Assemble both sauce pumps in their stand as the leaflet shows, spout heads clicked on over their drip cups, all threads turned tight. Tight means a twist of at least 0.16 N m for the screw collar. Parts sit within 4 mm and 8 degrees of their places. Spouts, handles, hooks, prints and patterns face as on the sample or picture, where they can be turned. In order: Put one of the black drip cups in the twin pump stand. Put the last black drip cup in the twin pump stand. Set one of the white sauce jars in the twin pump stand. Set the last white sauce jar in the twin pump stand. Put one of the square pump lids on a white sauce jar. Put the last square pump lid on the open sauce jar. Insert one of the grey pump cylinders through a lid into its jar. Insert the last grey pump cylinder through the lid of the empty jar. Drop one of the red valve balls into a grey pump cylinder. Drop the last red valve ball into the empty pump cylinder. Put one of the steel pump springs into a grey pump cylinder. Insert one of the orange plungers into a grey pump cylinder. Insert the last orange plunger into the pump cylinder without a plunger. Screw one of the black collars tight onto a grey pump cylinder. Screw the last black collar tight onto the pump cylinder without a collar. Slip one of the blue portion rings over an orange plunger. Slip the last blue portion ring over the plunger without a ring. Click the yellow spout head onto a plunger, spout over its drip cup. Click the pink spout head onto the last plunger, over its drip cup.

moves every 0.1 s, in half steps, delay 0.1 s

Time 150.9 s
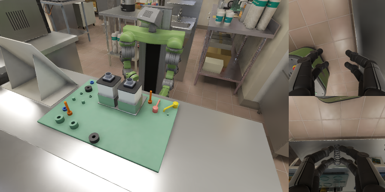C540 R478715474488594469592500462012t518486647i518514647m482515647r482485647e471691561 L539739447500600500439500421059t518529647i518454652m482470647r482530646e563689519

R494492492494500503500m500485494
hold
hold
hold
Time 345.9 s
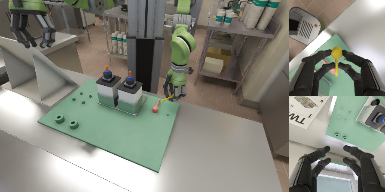C540 R411549377501596472600500503033t518476647i518525647m482524646r482476647e442527453 L537606384501600499537499407021t518518646i518481646m482490643r482510643e553547460

L430414515503566501500
L428414516503568501500
L426420517502570499500
L424428518500574500500
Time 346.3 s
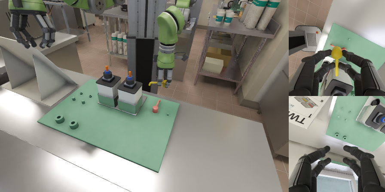C540 R411549377501596472600500503033t518476647i518525647m482524646r482476647e442527453 L522589387501600499488500401021t518518646i518481646m482490643r482510643e548539458

L422438518501574502500
L423444519503574501500
L423448517502574499500
L423452517500576500500
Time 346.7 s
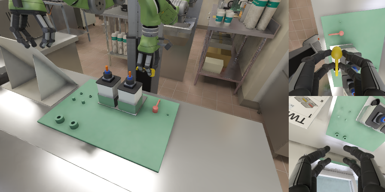C540 R411549377501596472600500503033t518476647i518525647m482524646r482476647e442527453 L507578390501600500443501417021t518518646i518481646m482490643r482510643e544533456

L424458518501576502500
L424464518501574502500
L424474518501574502500
L424482518499574503500
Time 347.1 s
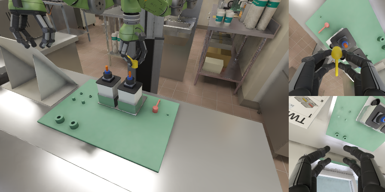C540 R411549377501596472600500503033t518476647i518525647m482524646r482476647e442527453 L488569393501600500406501466021t518518646i518481646m482490643r482510643e534523453

L424488518498574501500
L424490518498572501500
L431498517501568502500
L439508516501560502500
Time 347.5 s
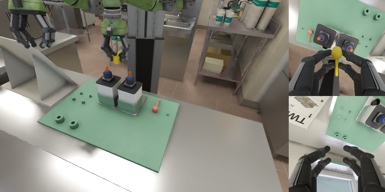C540 R411549377501596472600500503033t518476647i518525647m482524646r482476647e442527453 L472568397501600499402501519021t518518646i518481646m482490643r482510643e525519451

L458516512498542501500
L476520507498526501500
L493514504
hold
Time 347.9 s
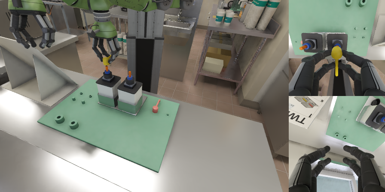C540 R411549377501596472600500503033t518476647i518525647m482524646r482476647e442527453 L465571398501600499408501540021t518518646i518481646m482490643r482510643e521519450

L504500502
hold
L501500502501500502500
hold
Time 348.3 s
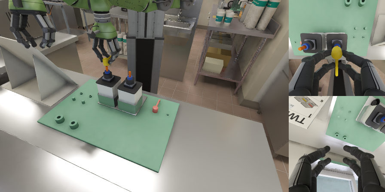C540 R411549377501596472600500503033t518476647i518525647m482524646r482476647e442527453 L465572398500600499408501540021t518518646i518481646m482490643r482510643e522519450

L503500501
L504506502498500504500
L504510502
L504510502501500502500
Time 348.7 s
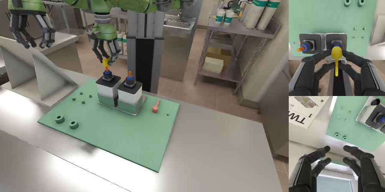C540 R411549377501596472600500503033t518476647i518525647m482524646r482476647e442527453 L465573398499600499408499540021t518518646i518481646m482490643r482510643e523521451

L503508501
L503508501503500501500
L501508502503500498500
L501510502505500497500
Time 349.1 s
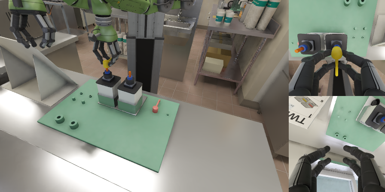C540 R411549377501596472600500503033t518476647i518525647m482524646r482476647e442527453 L465574398499600500408499540021t518518646i518481646m482490643r482510643e522521450

L502512503508500498500
L504514502508500498500
L504514502
hold
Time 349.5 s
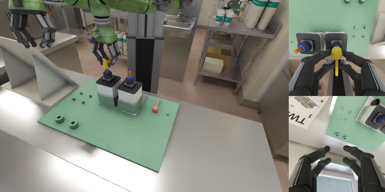C540 R411549377501596472600500503033t518476647i518525647m482524646r482476647e442527453 L465575398500600504408498540021t518518646i518481645m482490643r482510643e521520448

hold
L505514504503500498500
L505516504505500497500t500484494i500524491r500488495
L504518502
L504520502505500497500
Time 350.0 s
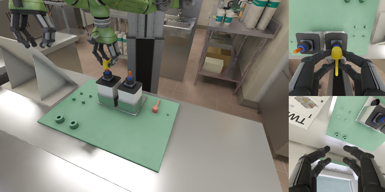C540 R411549377501596472600500503033t518476647i518525647m482524646r482476647e442527453 L465575398500600505408498540021t518518646i518481645m482490643r482510643e520519447

hold
Li500523491m500513494r500487494
hold
L506518506
Lt500482493i500525490m500515493r500485493
L506520506505500497500t500481492i500527488m500517491r500483491
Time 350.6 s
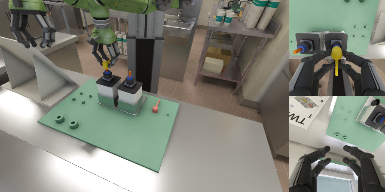C540 R411549377501596472600500503033t518476647i518525647m482524646r482476647e442527453 L464575397501600505408498540021t518518646i518481645m482490643r482510643e520519447

L505524504
L505524504507500496500
L506526506
hold
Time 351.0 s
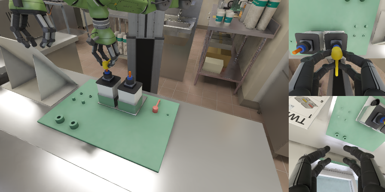C540 R411549377501596472600500503033t518476647i518525647m482524646r482476647e442527453 L464575397501600507408499540021t518518645i518481644m482491642r482510643e519519446

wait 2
L508528505t500479491i500530487m500520490r500480489
L508530505t500478490i500531486m500520489
L506532506507500496500r500479488
L506532506m500521489r500479489
hold
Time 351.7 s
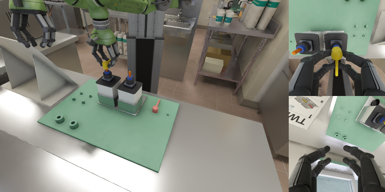C540 R411549377501596472600500503033t518476647i518525647m482524646r482476647e442527453 L464576398502600507408499540020t518517645i518481644m482491642r482509643e519519446

L508526505
hold
hold
L505512504
L502500503
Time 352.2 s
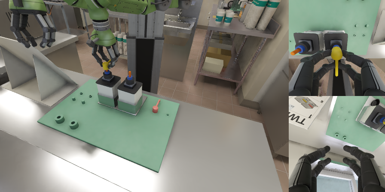C540 R411549377501596472600500503033t518476647i518525647m482524646r482476647e442527453 L464576397502600507408499540020t518517645i518481644m482491642r482509643e519519446

L502498503
L505498504
hold
L507500507
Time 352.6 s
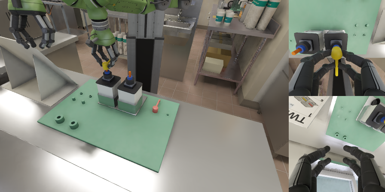C540 R411549376501596472600499503033t518476647i518525647m482524646r482476647e442527453 L464576397503600509408499540021t519517645i518481645m482491643r482509643e519518445

hold
hold
hold
hold
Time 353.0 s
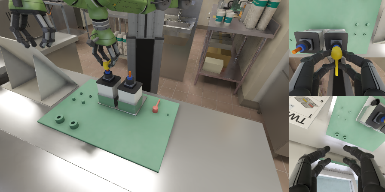C540 R411549377501596472600500503033t518476647i518525647m482524646r482476647e442527453 L465576398503600509408499540021t519517645i518481645m482491643r482509643e519518446

hold
L504500502
hold
hold
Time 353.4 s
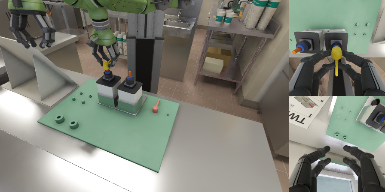C540 R411549377501596472600500503033t518476647i518525647m482524646r482476647e442527453 L465576398503600509408499540021t519517645i518481645m482491643r482509643e519518446

L503504501t500483493i500525490m500516492r500484492
L503506501t500494498i500509498m500506498r500494498
Lt500501500i500500501m500499500r500501500
L503502501t500501500i500499500m500499500r500501500
Lt500502500i500498500m500498500r500501500
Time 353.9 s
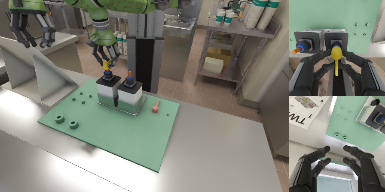C540 R411549377501596472600500503033t518476647i518525647m482524646r482476647e442527453 L465576398503600509408499540024t519519646i518479645m482489643r482511643e519518445

L501502502t500502500i500498500m500498500r500502500
Lt500506500i500494500m500492501r500508501
Lt500506500i500493500m500488502r500513502
Lt500505501i500494501m500488503r500512503
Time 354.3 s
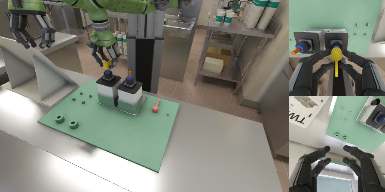C540 R411549377501596472600500503033t518476647i518525647m482524646r482476647e442527453 L465576398503600509408499540034t519525646i518474645m482482644r482518644e519518445

Li500498501r500509502
Li500501501m500495501
hold
L503490501t500501500i500501500m500498500r500502500
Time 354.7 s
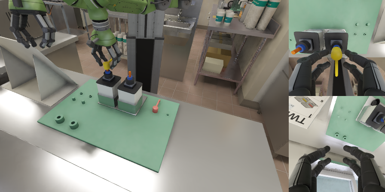C540 R411549377501596472600500503033t518476647i518525647m482524646r482476647e442527453 L465576398503600509408499540038t519527647i518472646m482474646r482526646e519518445

L503472501
L512452500
L527434495
L554442488498500501500
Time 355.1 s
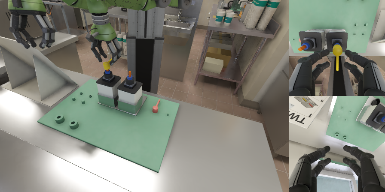C540 R411549377501596472600499503033t518476647i518525647m482524646r482476647e442527453 L467567397503600509408499540039t519528647i518473646m482473646r482527646e520514445

L579466480497500502500
L596494473496498500500
L600512471496498500500e550524509
Re498502497 L600522471496500500500e547536508
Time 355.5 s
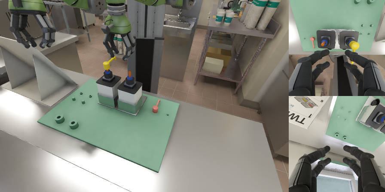C540 R411549377501596472600500503033t518476647i518525647m482524646r482476647e442527453 L485564391501600506408498539039t519528647i518473646m482473646r482528646e531515448

L596526473
L590534475496500500500
L585550478
L576566482497498499500
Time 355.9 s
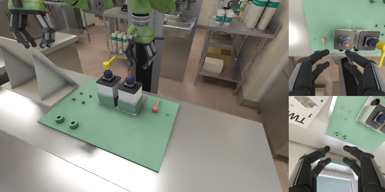C540 R411549377501596472600499503033t518476647i518525647m482524646r482476647e442527453 L504572385500600504408499539039t519528647i518473646m482473646r482528646e540522451

L568576481496498500500
L562582483
L559584485496500500500
L548588489
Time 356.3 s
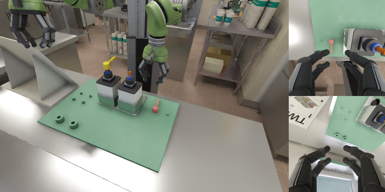C540 R411549377501596472600500503033t518476647i518525647m482524646r482476647e442527453 L516587382500600502408499538039t519528647i518473646m482473646r482528646e545528452

L532594494497500499500
L515592498
L506586501
L501570502
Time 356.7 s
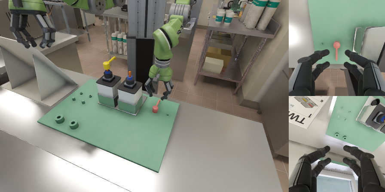C540 R411549377501596472600500503033t518476647i518525647m482524646r482476647e442527453 L522609380500600501408499538039t519528647i518473646m482473646r482528646e547538452

L501550502
L501528502
Le500516504
hold
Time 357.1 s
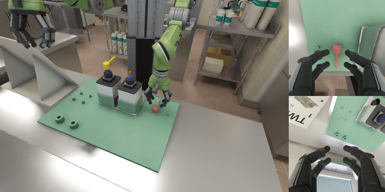C540 R411549377501596472600500503033t518476647i518525647m482524646r482476647e442527453 L522616380500600501408500538039t519528647i518473646m482473646r482528646e547541452

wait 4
L501498502
hold
hold
hold
L501516502
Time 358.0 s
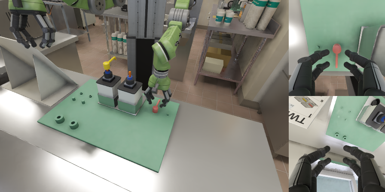C540 R411549377501596472600500503033t518476647i518525647m482524646r482476647e442527453 L522616380500600501408500538039t519528647i518473646m482473646r482528646e547542452

L501532502
L502534503498498501500
L501524502
L502514503
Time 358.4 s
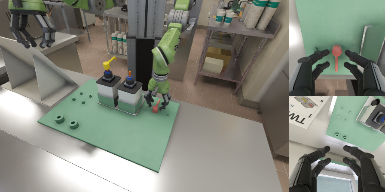C540 R411549377501596472600500503033t518476647i518525647m482524646r482476647e442527453 L521621380500600500407500538039t519528647i518473646m482473646r482528646e547543451

L501502502
hold
hold
L501502502t500497500i500502500m500502500r500498500
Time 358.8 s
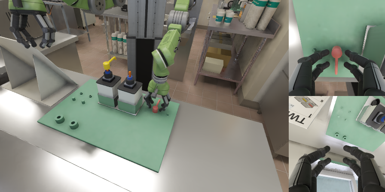C540 R411549377501596472600500503033t518476647i518525647m482524646r482476647e442527453 L521623380500600500407500537039t519528647i518473646m482473646r482528646e547544452

L501506502t500492500i500508500m500507500r500492500
Lt500488500i500511500m500511500r500489500
Lt500488500i500512500m500511500r500489500
Lm500511500r500489500
